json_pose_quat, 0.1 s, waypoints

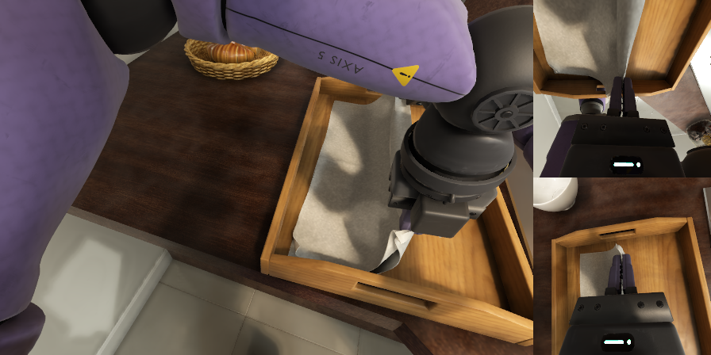R 643 -60 104, 79 5 -61, 4 -100 -2, 2. L 331 -71 103, 14 -14 -98, 4 -99 14, 2. Camera 133 26 350, 62 22 -75, 34 -94 0
{"right": {"position": [0.643, -0.060, 0.104], "rotation": [0.017, -0.897, -0.016, -0.442], "gripper": 0.002}, "left": {"position": [0.331, -0.071, 0.103], "rotation": [0.071, 0.995, 0.026, 0.068], "gripper": 0.002}}

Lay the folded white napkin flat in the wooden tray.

{"right": {"position": [0.644, -0.084, 0.081], "rotation": [0.026, -0.891, -0.010, -0.453], "gripper": 0.000}, "left": {"position": [0.334, -0.094, 0.080], "rotation": [0.106, 0.992, 0.028, 0.070], "gripper": 0.000}}
